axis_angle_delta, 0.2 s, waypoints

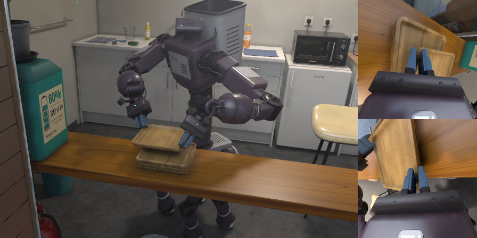R 609 380 985, 13 71 -69, 61 -61 -51, 10. L 558 618 989, 70 13 -71, 62 -61 49, 10. Camera 1222 1596 1574, -51 -77 -38, -84 53 4

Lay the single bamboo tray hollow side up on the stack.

right position: 0.0 0.0 -0.2; rotation: 0.78 0.06 0.62 0.5; gripper: 0.0
left position: 0.0 0.0 -0.3; rotation: -0.23 0.13 0.96 0.2; gripper: 0.0
